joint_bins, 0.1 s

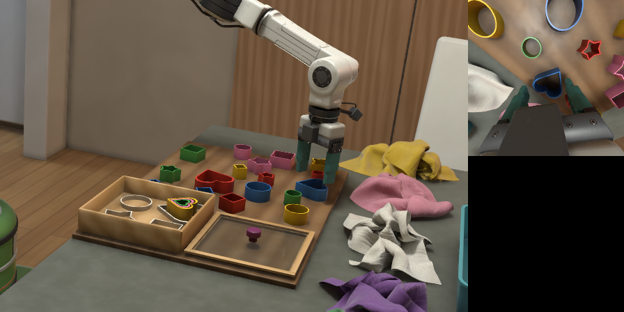R joints -42 68 95 48 -76 -71 106, 911 125 73, 0 0 -100, -91 42 0, 74. Torso joints 504. Base. Camera 1384 -1466 643, -37 87 -32, 90 42 11

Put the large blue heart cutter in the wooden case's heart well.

129 127 128 126 128 129 129 201 128 128 128 128
